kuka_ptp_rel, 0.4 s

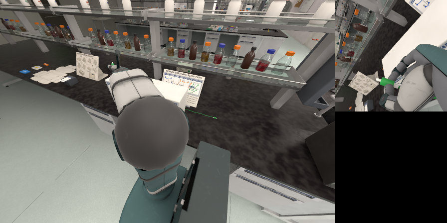R joints 39 -13 124 -3 120, 490 -321 1332, 99 -13 5, -8 -82 -56, 1, tips 17 35 106, 18 56 108, 6 46 62. Torso joints 642. Base. Head -66 46. Camera -27 99 1595, 29 -64 -72, -91 -41 0

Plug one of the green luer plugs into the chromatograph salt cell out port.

GRIP(0.0)
